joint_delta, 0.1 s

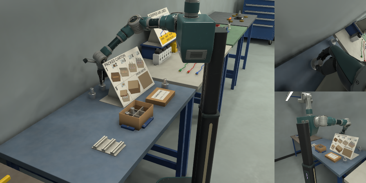R joints 81 41 -122 69 -111 74 -44, 571 -367 63, 1 8 -100, -8 -99 -8, 16, tips 15 31 124, 23 62 125, 6 62 125, -10 40 64, -21 39 58. Torso joints 890. Base. Camera 341 1501 878, -1 -90 -43, -100 1 0

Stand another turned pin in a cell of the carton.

R505505500509499504501484t502524491i498486495m499487494r500500497l501500498 B500500500
